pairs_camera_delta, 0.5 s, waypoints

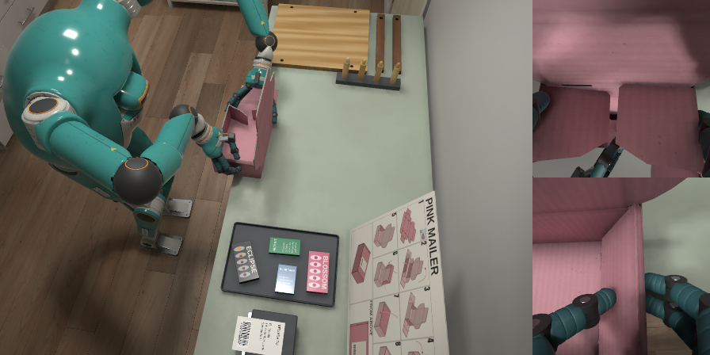R -90 -50 1244, 53 45 72, -14 89 -44, 21, tips 0 -13 139, 12 26 145, -12 26 144. L -43 -204 1355, -19 98 11, 96 21 -16, 126, tips 0 73 146, 12 -73 147, -12 -84 140. Base. Camera 1095, -3 -51 -86

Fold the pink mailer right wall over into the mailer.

R: position x=-8 y=+12 z=+15 rotation rx=-1.1 ry=+1.7 rz=-0.3 grip=-21 thumb thumb_x=+0 thumb_y=+16 thumb_z=-4 index index_x=+0 index_y=-24 index_z=-6 middle middle_x=+0 middle_y=-24 middle_z=-5 | L: position x=+0 y=+4 z=+0 rotation rx=-0.1 ry=-0.5 rz=-0.7 grip=-5 thumb thumb_x=+0 thumb_y=-3 thumb_z=+2 index index_x=+0 index_y=+7 index_z=+2 middle middle_x=+0 middle_y=+6 middle_z=+3 | base forward=+0 left=+0 turn_left=+0.0
